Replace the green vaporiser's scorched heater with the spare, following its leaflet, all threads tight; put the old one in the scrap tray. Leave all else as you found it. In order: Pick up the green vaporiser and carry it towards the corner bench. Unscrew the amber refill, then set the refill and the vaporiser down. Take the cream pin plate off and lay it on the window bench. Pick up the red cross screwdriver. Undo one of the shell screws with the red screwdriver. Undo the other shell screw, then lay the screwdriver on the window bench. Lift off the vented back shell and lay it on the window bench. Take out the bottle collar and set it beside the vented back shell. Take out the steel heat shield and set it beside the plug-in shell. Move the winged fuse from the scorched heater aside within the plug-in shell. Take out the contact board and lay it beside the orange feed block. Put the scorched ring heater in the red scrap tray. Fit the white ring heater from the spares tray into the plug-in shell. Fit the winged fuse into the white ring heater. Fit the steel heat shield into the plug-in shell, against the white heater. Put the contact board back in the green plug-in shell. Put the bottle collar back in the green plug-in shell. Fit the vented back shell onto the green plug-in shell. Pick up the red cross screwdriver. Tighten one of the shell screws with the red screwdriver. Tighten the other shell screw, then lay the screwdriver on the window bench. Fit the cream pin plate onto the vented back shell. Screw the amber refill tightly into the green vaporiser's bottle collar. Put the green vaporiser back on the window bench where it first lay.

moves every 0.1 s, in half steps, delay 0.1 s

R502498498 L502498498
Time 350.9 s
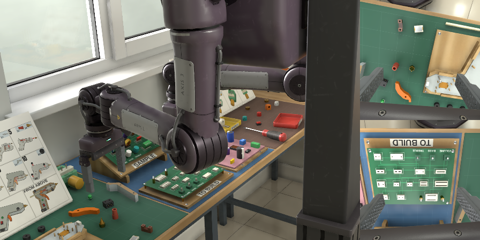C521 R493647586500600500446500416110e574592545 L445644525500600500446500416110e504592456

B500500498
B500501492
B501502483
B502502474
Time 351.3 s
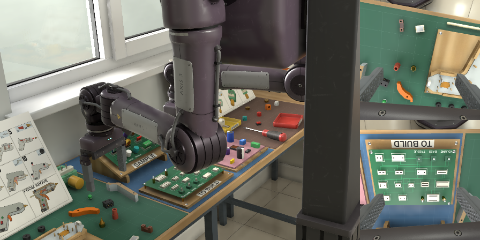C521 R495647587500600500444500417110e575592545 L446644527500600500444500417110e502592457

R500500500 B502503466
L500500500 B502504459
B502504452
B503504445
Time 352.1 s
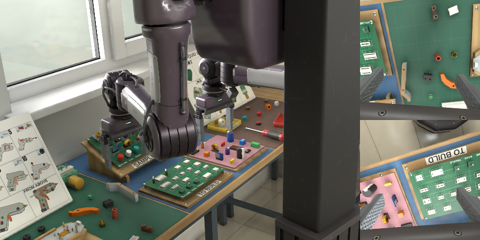C521 R524647599500600500420500440110e586592533 L458644558500600500420500440110e489592473

B504506423
B504506422
B504507420
B505507420
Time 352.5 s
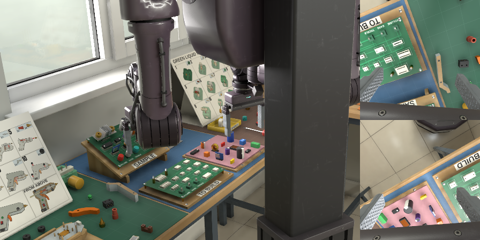C521 R548647601500600500408500461110e591592522 L474644577500600500408500461110e483592487

B505507421
B504507423
B504507425
B504506428
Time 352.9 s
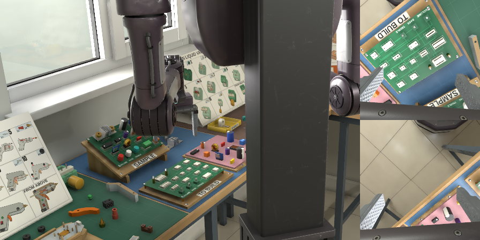C521 R570647597500600500401500485110e594592510 L493644592500600500401500485110e480592502

B504506433
B503505438
B503505444
B502505450
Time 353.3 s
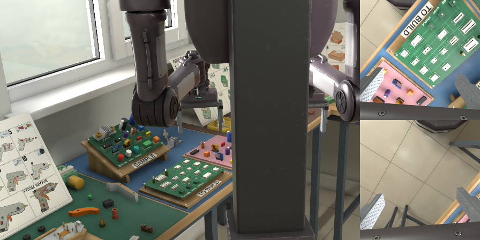C521 R588647590500600500400500504110e594592500 L511644600500600500400500504110e481592515

B502504457
B502503464
B502502473
B501502481
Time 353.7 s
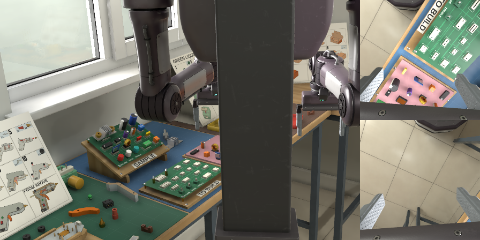C521 R597647585500600500401500516110e593592494 L522644603500600500401500516110e483592522

B500501489
hold
hold
hold
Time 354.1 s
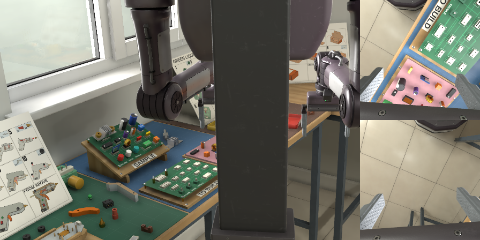C521 R599647584500600500402500517110e593592493 L524644604500600500402500517110e483592523

hold
hold
L500496502
L503490508504502500500
L508482521510506503500
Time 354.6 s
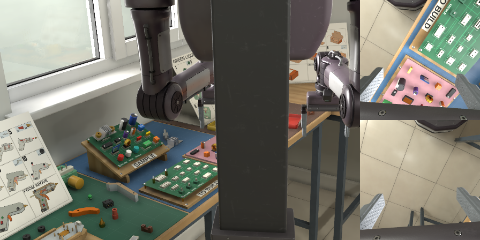C521 R599647584500600500402500517110e593592493 L524644604500600500402500518110e483592524

L514470533516508503500
L519458544522510504500
L524448552526512504500
L532438557530516504500
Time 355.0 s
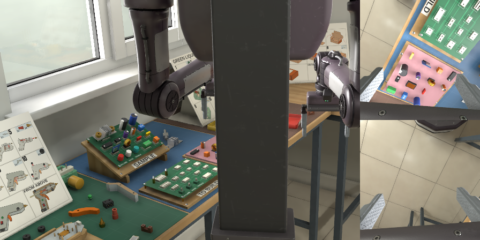C521 R599647584500600500402500517110e593592493 L528636613497599514403494524110e479591531

L538432557534520505500
L540426555538522505500
L543422547538524505500
L543422539538526505500
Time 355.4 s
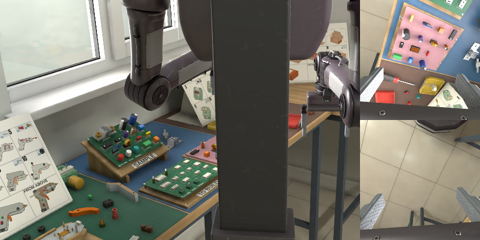C521 R599647584500600500402500517110e593592493 L536621626498592540408482536110e471587545

L540426529538528505500e460460573
L531436518536530507500e454450577
L523442512533534511500e448438582
L512458505525530508500e453434569
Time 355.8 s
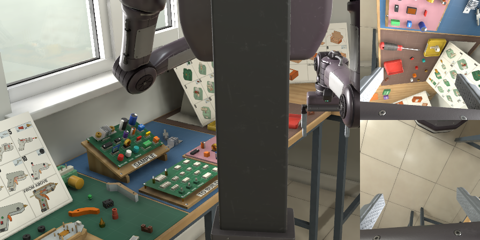C521 R599647584500600500402500517110e593592493 L544606632504577564419465547110e461576561

L510470497518528501500e457434559
L512476495510528497500e464430555
L517482493503524492500e470428550
L513490489495520488500e473424544
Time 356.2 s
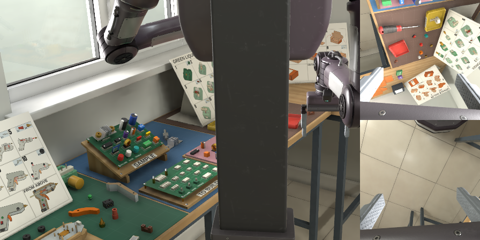C521 R599647584500600500402500517110e593591493 L547600632518569570430458558110e452560574

L499498484487518489500e471422538
L479504482481512493500e472420530
L459508481474504496500e472418524
L441510480470498500500e473418516
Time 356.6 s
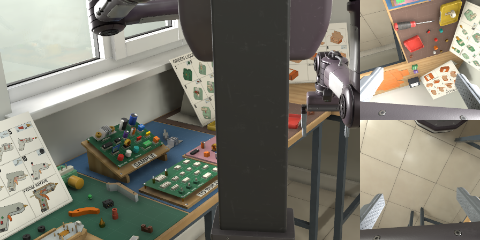C521 R599647584500600500402500517110e593592493 L545600629530574560435470570110e445542581

L427510478470492504500e471424508
L418510476467486506500e474430500
L410506473467480508500e472430496
L408500473467474508500e475434492
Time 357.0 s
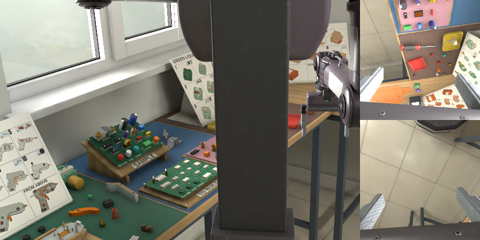C521 R599647584500600500402500517110e593592493 L528603624524587543429486569110e438526580

L408498471467470508500e477442488
L410494467469468508500e477452486
L416490466471466508500e481458483
L424488464473466508500e485462485
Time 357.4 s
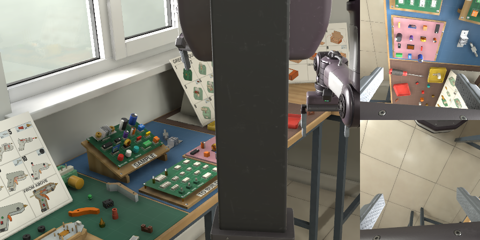C521 R599647584500600500402500517110e593591493 L508602617511596525415496553110e432514576

L433486463477468506500e485470483
L443486464479470506500e485472483
L452486468482474505500e493474487
L462486473484478503500e491482487
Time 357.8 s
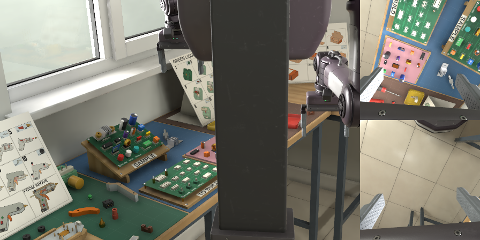C521 R599647584500600500402500517110e593592493 L493599610503599510405500531110e428508571

L472488476488480503500e495488492
L479490480490484503500e498490496
L485492485494490504500
L493496489496494502500
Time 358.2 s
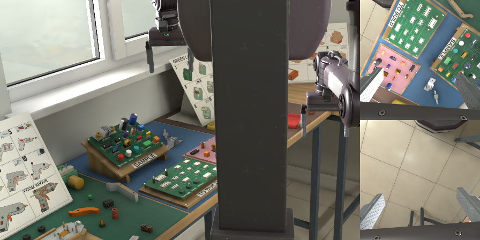C521 R599647584500600500402500517110e593592493 L487597605500600501402500517110e426506569

hold
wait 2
L502498498
hold
L504496496
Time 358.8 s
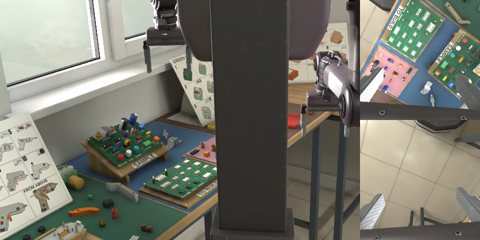C521 R599647584500600500402500517110e593592493 L486597605500600499401500516110e426506569

hold
hold
hold
R500502498 L502502496
R500512498e500512504 L500510496e502510502
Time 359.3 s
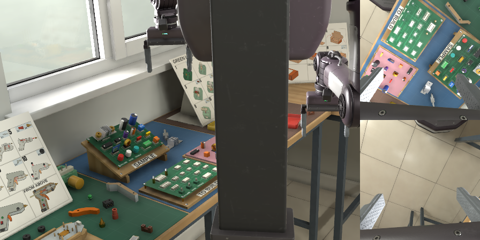C521 R599647584500600500402500517110e593592493 L487597605500600500401500516110e426506569

R502524498e500526504 L500522496e502524500
R502534498e500538504 L502534498e502536502
R500542498e500542504 L502542498e502542502
R500552498e500542504 L502550498e504544504
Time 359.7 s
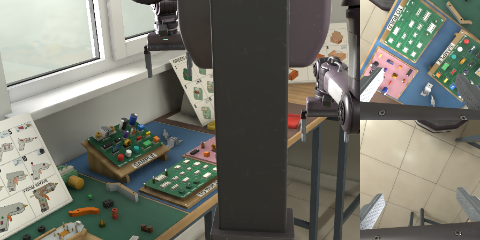C521 R599654584500600500402500518110e593599493 L487603604500600500401500516110e426513569

R502546498e500540504 L502546498e502542504
R502540498e500540504 L500540498e502540502
R500538498e500540504 L500538496e502540500
R500540496e500540504 L502538496e502540502
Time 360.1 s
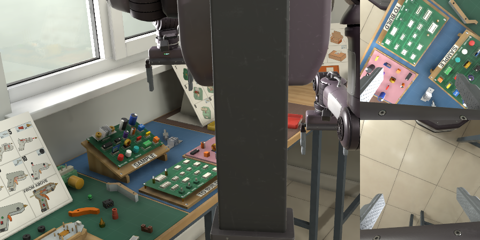C521 R599664584500600500402500517110e593608493 L486614605500600500401500516110e427523569

R502536498e500540504 L502536496e502538502
R502536498e502540504 L502536498e502538502
R500538498e502540504 L502538498e502540502
R500540498e500540504 L500538498e502540502
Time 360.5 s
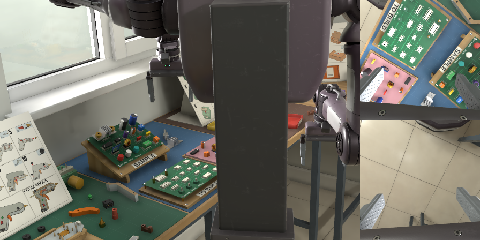C521 R599673584500600500402500517110e593617493 L487623604500600500401500516110e427532569

R502538498e500540504 L500536498e502538502
R502538498e500540504 L500538498e502540502
R500538498e500540504 L502538496e502540502
R500538498e500540504 L502538496e502540502
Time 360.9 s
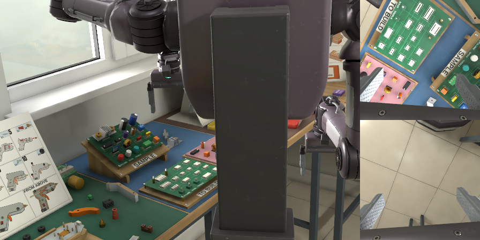C521 R599682584500600500402500517110e593626493 L486632604500600499401500516110e427540569

R502538498e500540504 L502538498e502540502
R502532498e500540504 L500532498e502536500
R500522498e500536504 L500520498e500530498
Re502520504 L502508498
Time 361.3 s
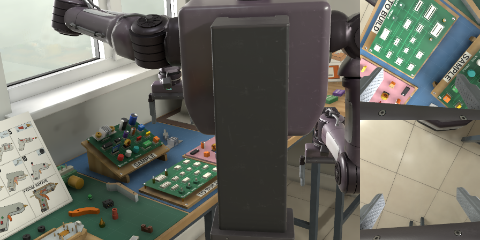C521 R599690584500600500402500517110e593634493 L486640604500600499401500516110e426549569

hold
R502500498
hold
hold
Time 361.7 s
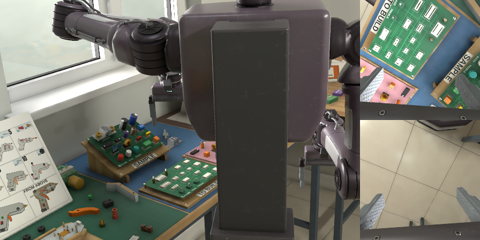C521 R599690584500600500402500517110e593635493 L487640604500600500401500516110e426549569

L479500484502494500470
L456502471502486500500
L437504459500480500500
L423508452500476500500
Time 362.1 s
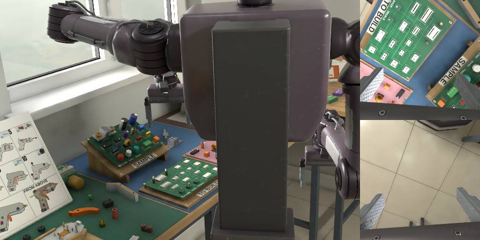C521 R599691584500600500402500517110e593635493 L480640600500600500400500509110e419552560

L418508450500474500500
L423506452500476500500
L448504468500484502500
L473502486500492502500
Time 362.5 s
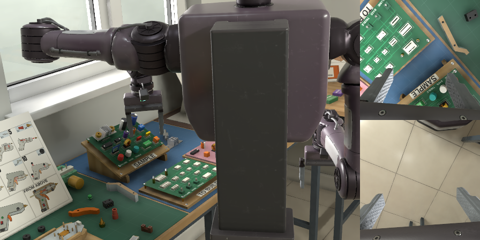C521 R598690583500600500402500517110e593635493 L463642590501600500400501490080e410560541

L486500493500496500500
L488500493500496500500
L486500493500496500500
L484500493500496502500
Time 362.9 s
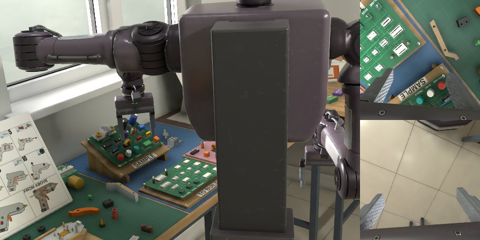C521 R599691584500600500402500517110e593635493 L459643589501600500401501487080e409561537

L483500493500494502500e497500492
Re500498502 L484500495500494500500e497492488
L486500495500496500500
L485500491500496500500
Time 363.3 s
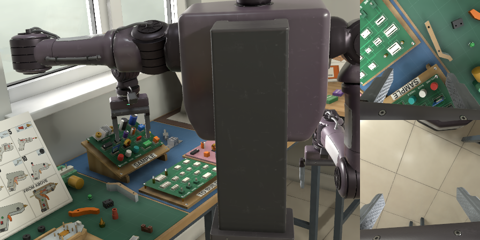C521 R599690584500600500402500517110e593634493 L456643588500600500401500483080e409561534

L484498493500496500500
L474500494500492500500
L442502498500484500500
L415504506500476500500
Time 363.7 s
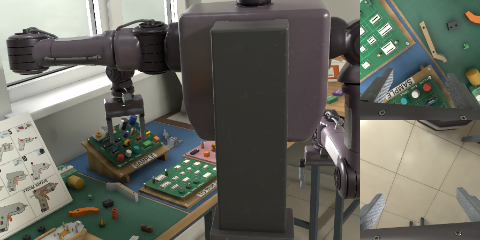C521 R599691584500600500402500517110e593635493 L449643587500600500403500477080e408561528

Re500502502 L406506517500474500500e498488476
L408506529502474502500
L411504535500474502500
L413502542500474500500
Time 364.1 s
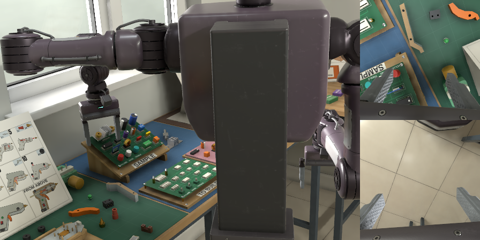C521 R599691584500600500402500518110e593635493 L428645592500600500409500458080e407559525

L413502540502474500500
L413504538502474502500
L415510538500474502500
L419518536500474502500
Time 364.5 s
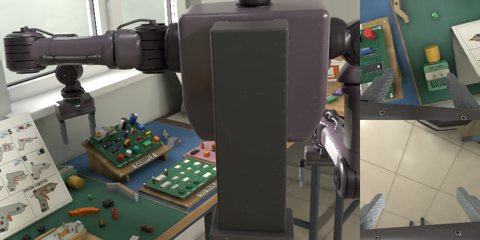C521 R599691584500600500402500517110e593635493 L408646601501600500419500441080e408560532

L431534531502476502500
L452548522502478502500
L477552510502480500500
L494552502502484500500
